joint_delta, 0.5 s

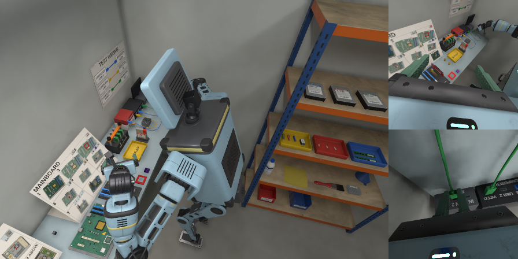R joints 92 62 -86 63 95 -36 -10, 642 -544 35, 60 7 -80, -11 99 1, 19. L joints 43 63 42 140 -64 89 11, 310 291 406, 56 -66 -50, -76 -65 2, 110. Torso joints 440. Base. Camera -142 709 1174, 21 -67 -72, -94 -35 5

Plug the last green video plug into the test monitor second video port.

R489498513489521513460481
